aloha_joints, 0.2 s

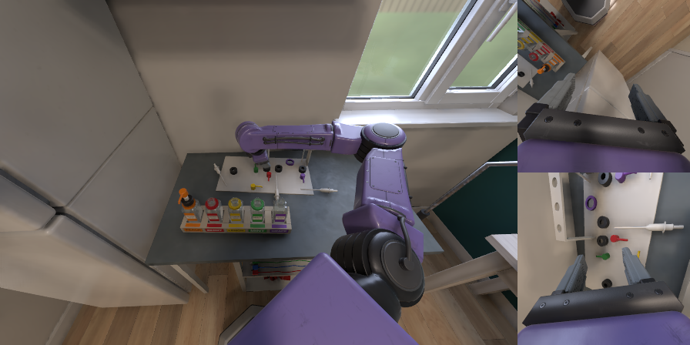R joints 110 66 68 111 -78 -116 24, 522 -400 184, 24 -51 -83, -79 39 -47, 62. L joints 170 39 50 86 27 -152 100, 379 249 534, 0 0 -100, 0 100 0, 94. Torso joints 716. Base. Head -38 46. Camera 114 -50 653, 55 -43 -72, -61 -79 0
[2.962, 0.683, 0.865, 1.499, 0.470, -2.647, 1.741, 1.00, 1.922, 1.154, 1.183, 1.938, -1.359, -2.019, 0.411, 0.66, 0.716, 0.000, 0.000, 0.000, -0.661, 0.804]

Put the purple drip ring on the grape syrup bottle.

[2.963, 0.681, 0.863, 1.496, 0.473, -2.649, 1.741, 1.00, 1.852, 1.251, 1.159, 1.824, -1.590, -1.908, -0.365, 0.66, 0.715, 0.000, 0.000, 0.000, -0.661, 0.804]
